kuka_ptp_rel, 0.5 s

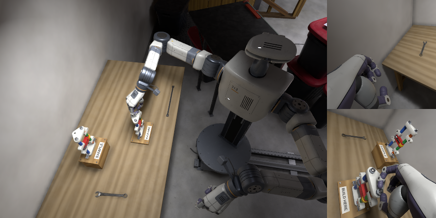R joints 109 86 -98 119 71 -69 48, 498 -394 198, 3 5 -100, 99 -17 2, 0, tips 10 35 107, 26 55 109, 7 44 75, -10 40 67, -22 40 60. L joints 94 45 -75 96 77 -68 57, 632 138 278, 2 -36 -93, -100 4 -4, 14, tips 17 -26 107, 17 -68 108, 6 -43 74, -10 -40 66, -22 -39 60. Torso joints 608. Base. Camera 840 169 1157, -39 -40 -83, -68 73 -4

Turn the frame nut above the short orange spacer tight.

R: PTP_REL {A1 0.03, A2 0.03, A3 0.02, A4 0.06, A5 0.00, A6 -0.04, A7 0.02}
R: SET_thumb({thumb_x 6.0, thumb_y -1.2, thumb_z -0.6})
R: SET_index({index_x -4.2, index_y 1.8, index_z -0.2})
L: PTP_REL {A1 0.01, A2 0.05, A3 0.02, A4 0.07, A5 0.01, A6 -0.01, A7 0.02}
